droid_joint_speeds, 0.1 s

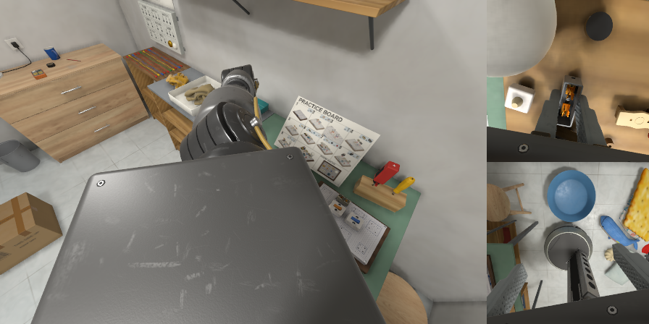R joints 167 60 -135 140 -83 40 -162, 310 -400 545, 0 0 -100, -64 -77 0, 110. L joints 43 74 -123 56 -13 22 -57, 206 756 33, 0 0 -100, 49 -87 0, 20. Torso joints 932. Base. Head 80 52. Camera 63 74 821, 11 60 -79, 98 -17 0

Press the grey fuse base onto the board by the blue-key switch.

[0.00, 0.00, 0.00, 0.00, 0.00, 0.00, 0.00, 0.00, 0.00, 0.00, 0.00, 0.00, 0.00, 0.00, 0.00, 1.00, 0.000, 0.000, 0.000, 0.00, 0.00, 0.00]
